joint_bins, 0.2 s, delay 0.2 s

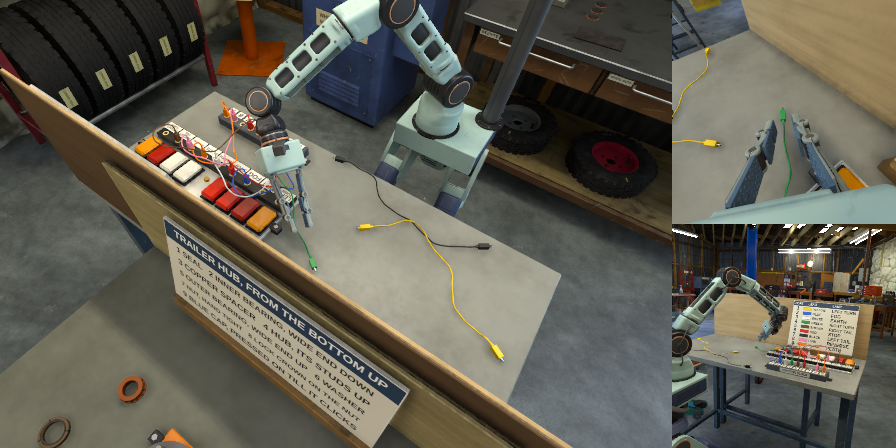R joints 27 36 -4 90 58 67 55, 618 -88 90, 41 64 -65, 88 -46 11, 28. Torso joints 249. Base. Camera 1034 275 836, -50 -31 -81, -56 83 3

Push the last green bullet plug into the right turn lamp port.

127 131 130 131 133 123 130 51 128 128 128 128
